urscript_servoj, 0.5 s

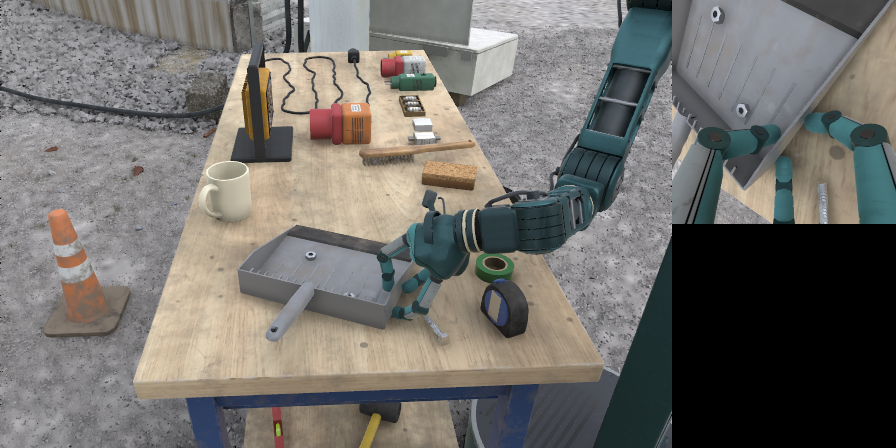R joints -96 33 75 -67 -81 -113, 201 541 28, 48 19 -85, -79 -32 -52, 37, tips 0 -13 148, 28 16 152, -31 18 152. Torso joints 672. Camera -202 1105 598, 57 -61 -55, -73 -68 -1
servoj([-1.6697, 0.5823, 1.3042, -1.1705, -1.4211, -1.9660])
rq_move(192)
set_thumb([0.000, -0.013, 0.148])
set_index([0.028, 0.016, 0.152])
set_middle([-0.031, 0.018, 0.152])
set_torso([0.672])

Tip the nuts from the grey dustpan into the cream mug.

servoj([-1.6693, 0.5839, 1.3009, -1.1707, -1.4195, -1.9649])
rq_move(187)
set_thumb([0.000, 0.013, 0.138])
set_index([0.033, 0.019, 0.151])
set_middle([-0.030, 0.017, 0.152])
